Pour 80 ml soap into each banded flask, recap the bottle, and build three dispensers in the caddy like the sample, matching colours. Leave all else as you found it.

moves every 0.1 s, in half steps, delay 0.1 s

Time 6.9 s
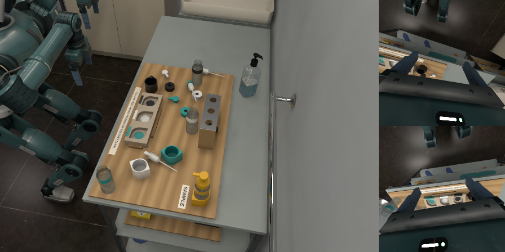C550 R409694470500600500507500600110e389650399 L407680537500600499508501600110e380637605

hold
B503498499
B511493497
B521485494
B531478491
B539472488
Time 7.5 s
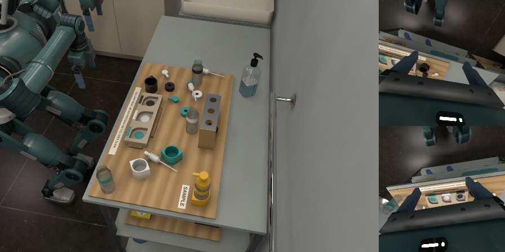C550 R416694463500600500509500600110e395650392 L415680529500600499509501600110e389637598

B545469487
B547467486
B547466486
B545468487
B541472488
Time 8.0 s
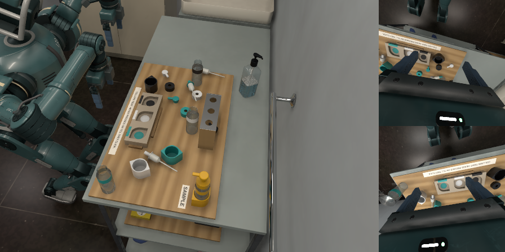C550 R437694438500600500514500599110e412650368 L440680504500600499514501599110e417637575

B533477490
B523483493
B514490496
hold
hold
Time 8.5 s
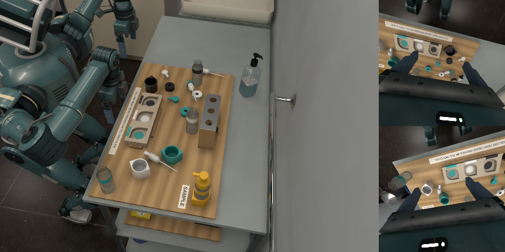C550 R446694426499600500517500599110e420651357 L451680492500600499517501599110e430637564

hold
hold
hold
hold
hold
E497505
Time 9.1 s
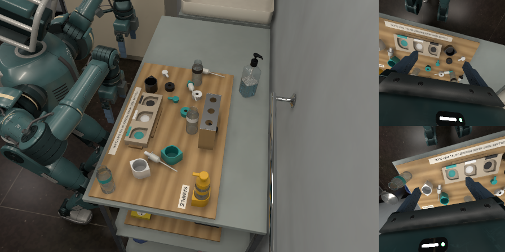C550 R446694427500600500516500599110e420650358 L450680493500600499517501599110e429637564

E486521
E473541
E468550
E475539
hold
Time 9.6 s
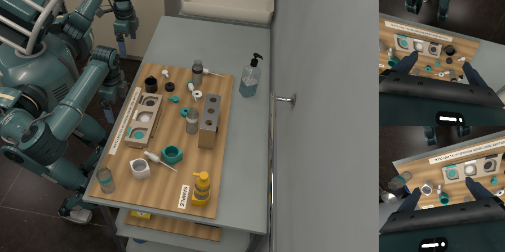C550 R446694427500600500516500599110e420650358 L450680493500600499517501599110e429637564

hold
hold
hold
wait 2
R500496490504514501474 L514502502499486494494
R498492478506532501500 L533504500500470488500
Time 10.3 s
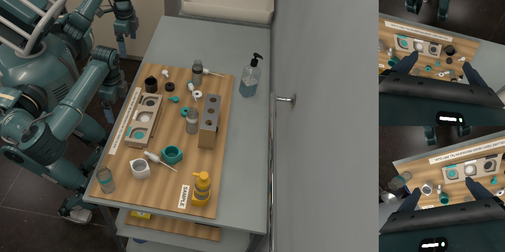C550 R446694427499600500518500598109e419651357 L451680493501600499516501599109e429637564

R497486462511552502500 L551506501501454484500
R498482452515568503500 L565506503500442478500e496484487
R497482448517576505500 L569506502499436474500e493480485
R497482448515576505500 L570506504497436474500e497482482
R497480448516574507500 L572508504493438473500e501486482
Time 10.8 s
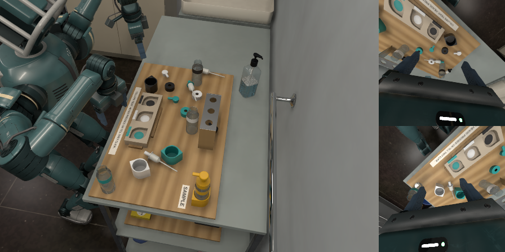C550 R445690415500599513568491573084e406653345 L466682494519598504467502594104e429634560

R499480445516574511500 L572508506491438471500e511496484
R497480446517574513500 L570506504491438471500e520502484
R499480445517574515500 L572506504487438470500
R499480447517574517500 L572506504484440468500
R497480450517568517500e454514480 L565504503483446471500
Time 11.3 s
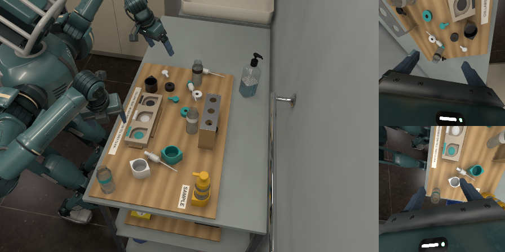C550 R445684401503596527599495510084e392658336 L486684495539591512424525560104e432633556

R497488470510542512500 L541502503488466480500
R500496490503516504500
hold
L500500500500500500500
R499500496500504502500 L504500499498496498500
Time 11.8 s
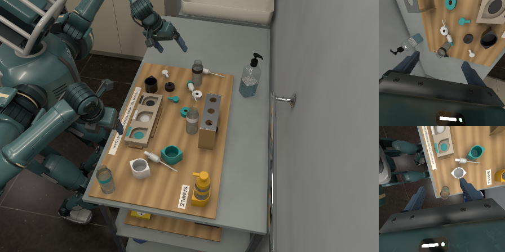C550 R444682395504595532599501483084e388659334 L493684496547587515417537542104e433632554

R498492478508528511500 L529502501489476486500
R499484458516556520500 L555504503481456473500e520512488
R497480448519568525500 L569504502476448468500e528516485
R497480446519570527500 L572504504471448464500
R497478448519568529500 L570504506469450463500
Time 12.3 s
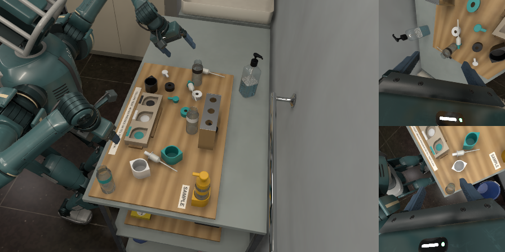C550 R444679386505591541582519447084e381663332 L505685496558579519418557508104e438634551

R497478446522568531500 L570504504467452461500
R499480447522566533500 L570504504467454461500
R497482448521566537500 L567504502465456461500e529522483
R497480448521564537500 L567504502461458460500e534534488
R499480447521562537500 L570504504458460459500e532534488
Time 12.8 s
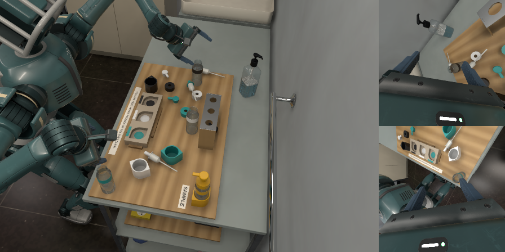C550 R443673372508584554526551418084e376667330 L523686497573563526451575456104e445639546

R499484458517550529500 L568502504458464459500
R499488472512534520500 L568502504458466459500
R500494486506518511500 L568502504456468457500
L567502502454470457500
L565502503452474456500
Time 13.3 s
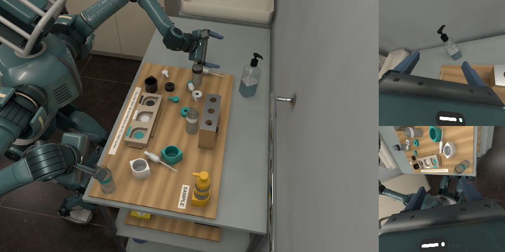C550 R443670364511579561487562423084e374668330 L542687499585543531499559419104e453648540

R500500500 L565502503451476454500
L565502503452478456500
L563502503452480458500
L551502503459484464500e519532470
L537502504471490473500e512516474
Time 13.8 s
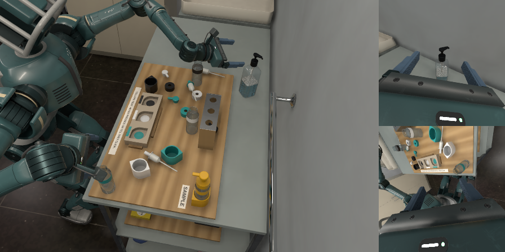C550 R443670364511579561487562422084e374668330 L560688500591523535533512406104e461660533

L518500501485496484500
hold
hold
hold
hold
hold
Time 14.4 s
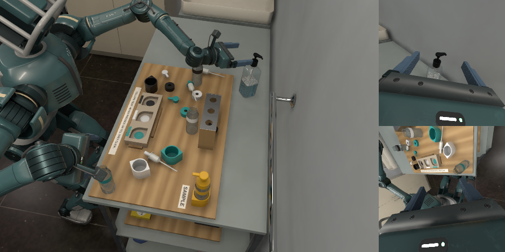C550 R443670364511579561487562422084e374668330 L563688500592517536536500407104e461661532

R500510500e498504502 L500508500e500510498
R500526500e498520502 L500524500e500526498
R500540500e500538500 L500542500e500542500
R500550500e500546498 L500552500e502548500
R500556500e498550498 L500558502e504552499
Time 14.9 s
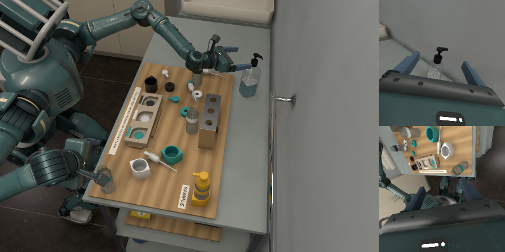C550 R443678364511579561487562422084e373675330 L563696500592517536536500407104e461669532

R500550500e500546498 L500550500e502548500
R500542500e500542500 L500542500e500542500
R500532500e504536501 L500532500e500538498
R500520500e504526501 L500520500e498528498
hold
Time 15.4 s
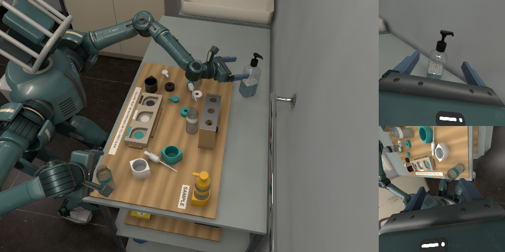C550 R443688364511579561487562422084e374686330 L563707500592517536536500407104e461680532

hold
hold
hold
hold
L514508508
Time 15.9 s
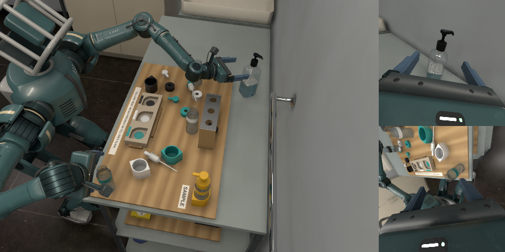C550 R443688364511579561487562422084e374686330 L563707500592517536536500407104e461679532

L529518515
L547530524
L557538526
L555546525
L546550520
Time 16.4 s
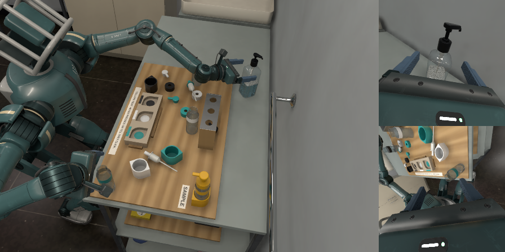C550 R443688364511579561487562422084e374686330 L575715506592517536536500407104e464688527

L539552515
L535550512
L526546510
L517540505
L509532503
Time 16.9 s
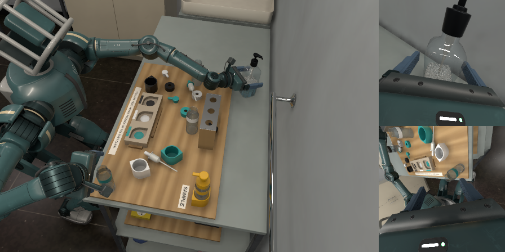C550 R443688364511579561487562422084e374686330 L584728509592517536536500407104e466701519

L504522501
L502510502
L502504500
hold
L500500500500500500460
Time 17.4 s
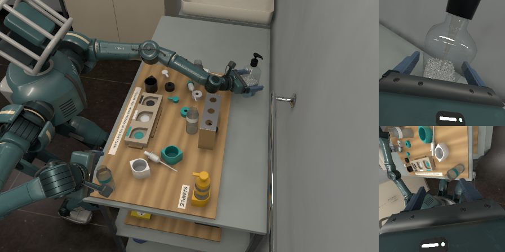C550 R443688364511579561487562422084e374686330 L584731509592517535536500407104e466703517

L500500500500500500460
L500500500500500500460
L500500500500500500460
L500500500500500500460
L500500500500500500460
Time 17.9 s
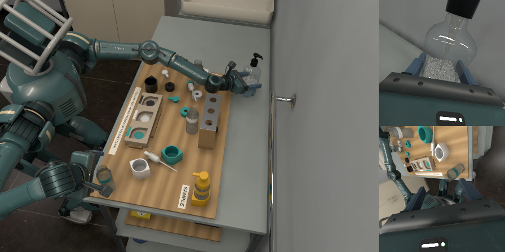C550 R443688364511579561487562422084e374686330 L584731509592517536536500407066e466703517

L500500500500500500460
L500500500500500500490
L500500500500500500490
L500500500500500500490
hold
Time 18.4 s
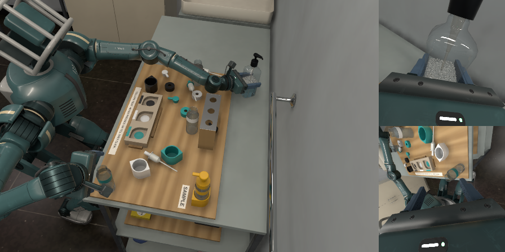C550 R443688364511579561487562422084e374686330 L584731509592517536536500407061e466703517

hold
hold
hold
R500496500e502496500 L500496500e500492500
R500484500e502482500 L500484500e500478500
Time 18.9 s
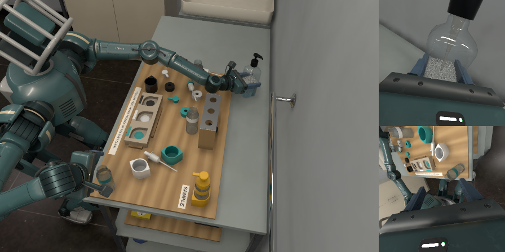C550 R443688364511579561487562422084e374685330 L584731509592517535536500407061e466703517

R500466500e500466500 L500464500e500464500
R498452500e502454502 L498446500e500452502
R498450500e504456501 L498446500e501452504
R500458500e502460500 L500454500e501458504
R500458500e502456500 L500454500e500456502
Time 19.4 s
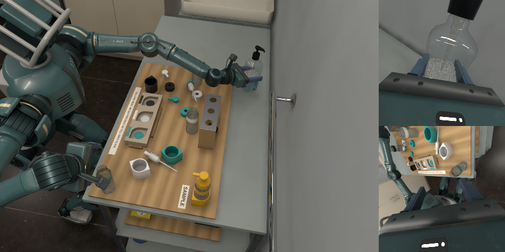C550 R443677364511579561487562422084e374675330 L584719509592517535536500407061e466692518

R500458500e500456500 L500456500e500456500
R500466500e498460498 L500462500e500460498
R500482500e496476499 L500482500e500476498
hold
hold
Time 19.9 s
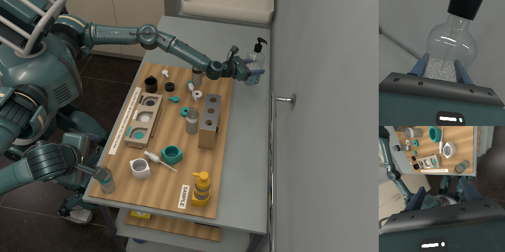C550 R443670364511579561487562422084e374667330 L584712509592517535536500407061e466684517

L500496498
hold
hold
L494496499501502506500
L487496498501506516500
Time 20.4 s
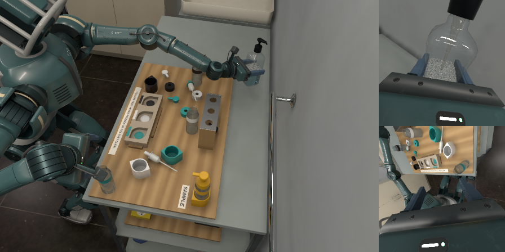C550 R443670364511579561487562422084e374667330 L584712509592519535535501407061e466683518

R498500500 L479494494503510526500
L470494489504514536500
L462492480505520540500
L455490473503524540500
L448488469503528538500
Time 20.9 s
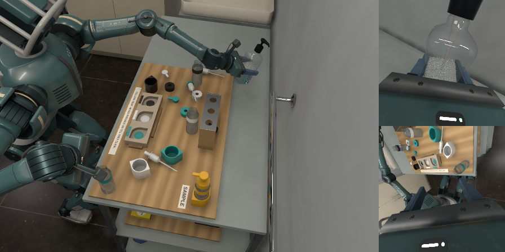C550 R443670364511579561487562422084e374667330 L575711505586546523519513403061e464672530

L443486463502530534500
L438484460502534532500
L434484457503536530500
L429484456503538526500e480472538
L425484454500540524500e480476538
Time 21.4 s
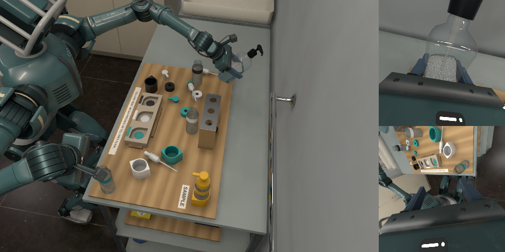C550 R443670364511579561487562422084e374667330 L558707495573568500484516403061e460663541

R504498513501506506500 L421482453498542523500
R514494532500516514500 L417482454498542521500
R526490558503528526500 L415482454499542516500
R535488581504540536500 L413482454498544514500
R541486592505546542500 L409480457496546513500
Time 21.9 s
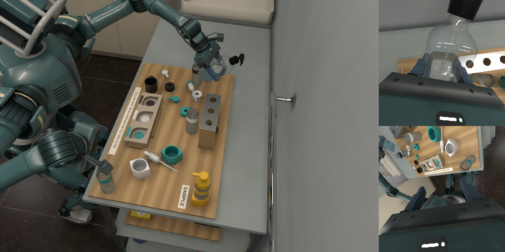C550 R448668375508579560461558429084e379662332 L536702482555579474446509416061e455661551

R542484598505546542500e548448528 L406480460496546511500
R541486596505546542500e546446533 L406482462495544507500
R541484594505548542500e547446538 L402482462493546507500
R541484594505548542500 L401482467493546505500
R541486594503548542500 L397484469492544503500e482504527
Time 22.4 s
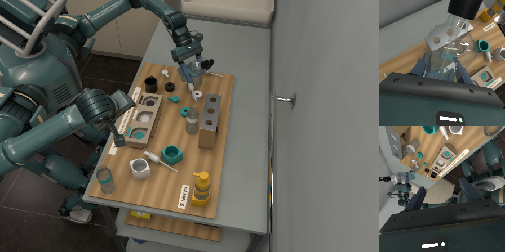C550 R459664401503579561416535458084e393648341 L510697472534580451416502446061e450663560

R541486596501548542500 L396484474492544501500
R541484594501548542500 L396484476492544499500
R541484594501548540500 L401486481492542499500
R541486594501546540500 L410488485492540499500
R541486596501548542500e547462585 L429490488494530499500
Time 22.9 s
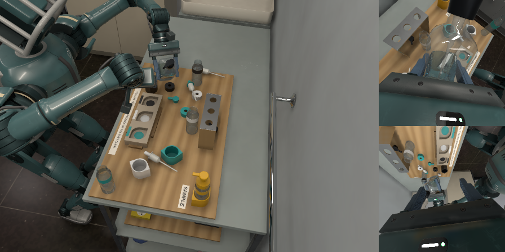C550 R470660427498579561400497500084e408635359 L484693466512576436402500482061e446666567

R541486594499548543500 L454494492496520501500
R534486579500540535500 L475496496
R524492559500528524500
R514494532500516514500 L498498500500500500500
L500498500
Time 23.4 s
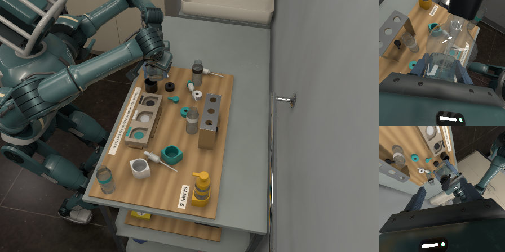C550 R478657446494579561410470530084e417631378 L477693465506574433400500491061e445667568

R500500500500502500500
hold
hold
R499504504
R496510511
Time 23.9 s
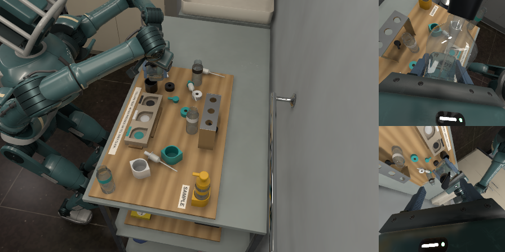C550 R478657447495579561410469531084e417630378 L477693465506574433400500491061e445667568

R494520521
R491530532
R490536536
R490536536
R491528530
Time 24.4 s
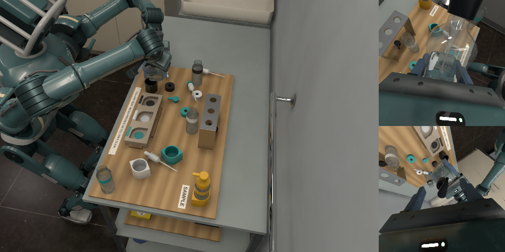C550 R476665455495579561410469531084e418631379 L477693465506574433400500491061e445667568

R494520521
R496512513
hold
hold
R500500500502500500460
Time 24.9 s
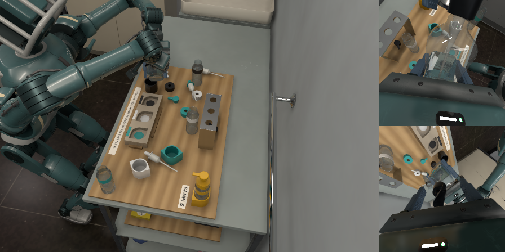C550 R475668458495579561410470531084e418631379 L477693465506574433400500491061e445667568

R500500500502500500460
R500500500500500500460
R500500500500500500460
R500500500500500500460
R500500498500500500460
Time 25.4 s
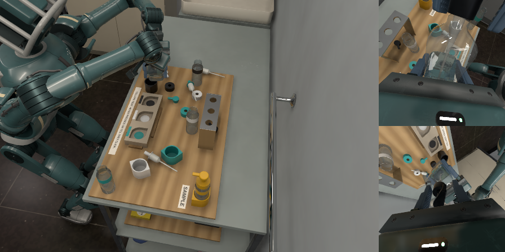C550 R475668458495578562410469531042e418631379 L477693465506574433400500491061e445667568

R500498500500500500460
R498498500500500500466
R496498503500498500500
R496498501500484490500
R496498501502464475500
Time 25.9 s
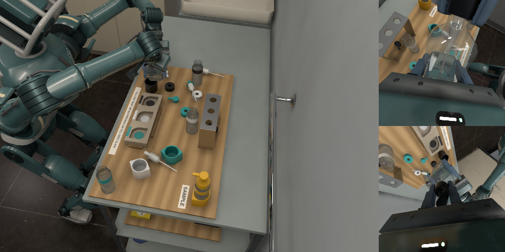C550 R476668458495579561408472528029e418631379 L477692465507574433400501491061e445667569

R496500503505442457500
R496500503504426444500
R496498501505418438500
R496498501505416438500
R496498501505416438500e514524489
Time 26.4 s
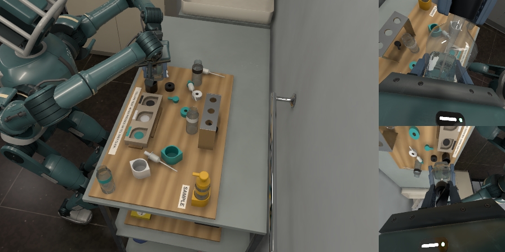C550 R476668457495579561408521466029e423638375 L477692465506574433400500491061e445667569

R494498503505416438500
R494498503505416438500
R494498503505416438500
R496498503505416438500
R494498503505414438500
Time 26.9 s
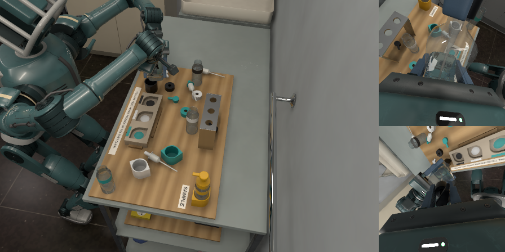C550 R476668457495579561480559422029e427644373 L477692465506574433400500491061e445667569

R494500503505414438500
R494500501507414438500e516524497
R494500501506416440500
R494498503505416438500
R494500503505414438500
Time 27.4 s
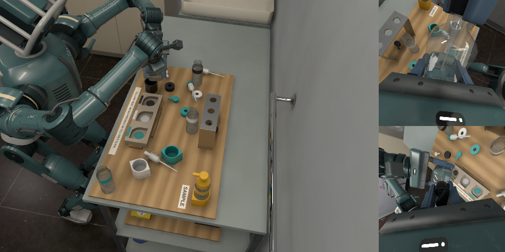C550 R476668457495579561569547444029e430651372 L477692465506574433400500491061e445667569

R494500503505414438500
R494500503505416438500
R494498503505416438500
R494498503505414438500
R494500503505414438500e511518506
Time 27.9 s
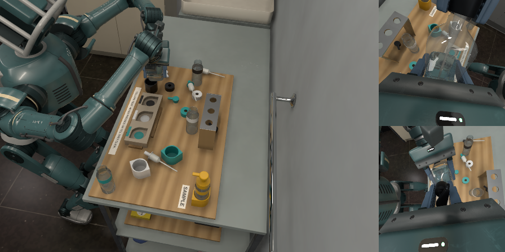C550 R476668457495579561599494515029e434658373 L477692465506574433400500491061e445667569

R494500503505416438500
R494498503503416438500
R494498503503416438500
R494500503505416438500
R494500503505416438500
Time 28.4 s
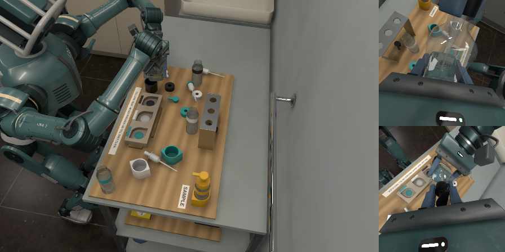C550 R476668457496579561545447572029e437663374 L477692465506574433400501492061e445667569

R496498503505414436500
R496498503505414438500
R494500503505416438500
R494500503506426444500
R494498503505440457540
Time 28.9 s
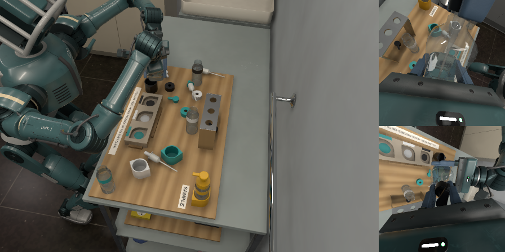C550 R476668457496579561455444569029e439668376 L477693465506574433400501492061e445667569

R496498503503460473540
R498500502502482487540
R498500500502496498536
R498500500500500500500
hold
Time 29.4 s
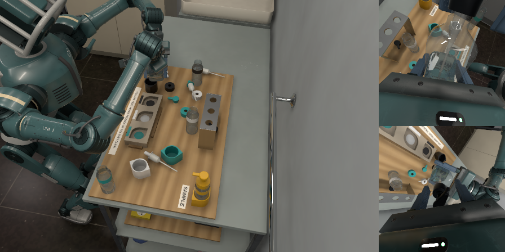C550 R475668457495579561437450559071e440669377 L477693465506574433400500491061e445667568

hold
hold
hold
R500500500500514510500
R500500500499534527500e495488493
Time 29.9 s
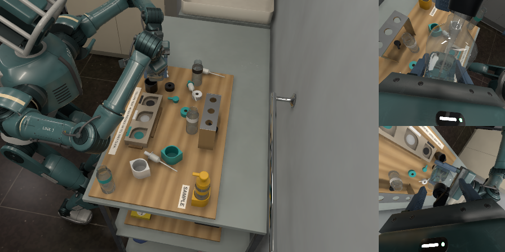C550 R475668457495579561440448561080e439669377 L477693465506574433400500491061e445667568

R500498500497554541500
R500498498495570554500
R500500500494578560500
R502500500495578562500
R500500500497578562500
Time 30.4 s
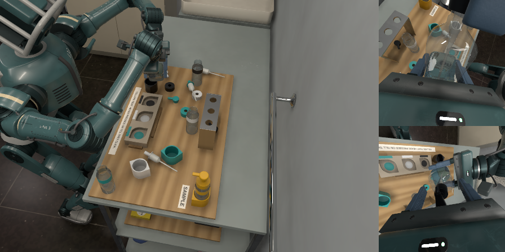C550 R475668457494579561516441579080e438665375 L477693465506574433400500491061e445667568

R500500498496578560500
R498500498494578560500e488476492
R500500500495578562500
R500498500495580562500
R500500500495580562500
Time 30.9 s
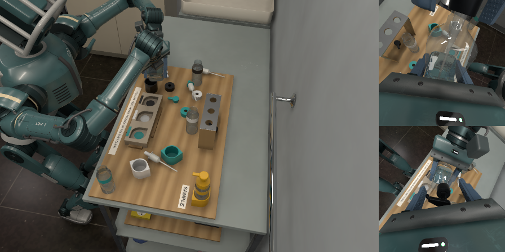C550 R475668457494579561589476540080e435659374 L477693465506574433400500491061e445667568

R500500500496578560500
R500500500496578560500
R500500498495580562500e485474497
R500500500495578562500
R500498500494578560500
